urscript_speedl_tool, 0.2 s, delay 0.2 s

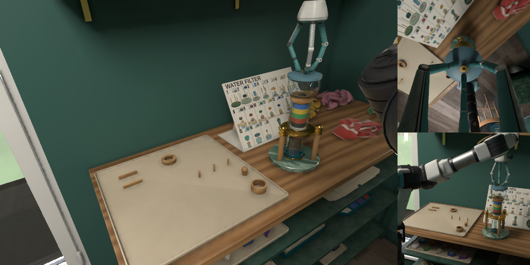R 342 218 820, 1 100 0, 71 -1 -71, 31, tips 0 -22 200, 19 11 199, -19 11 199. Base. Camera 575, -3 47 88, 100 6 0

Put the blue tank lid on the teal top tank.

speedl(in_tool([-0.042, -0.014, -0.128, 0.00, -0.01, 0.19]), a=5)
rq_move(199)
set_thumb([0.000, 0.000, 0.000])
set_index([0.000, 0.000, 0.000])
set_middle([0.000, 0.000, 0.000])
set_base([0.000, 0.000, 0.00])
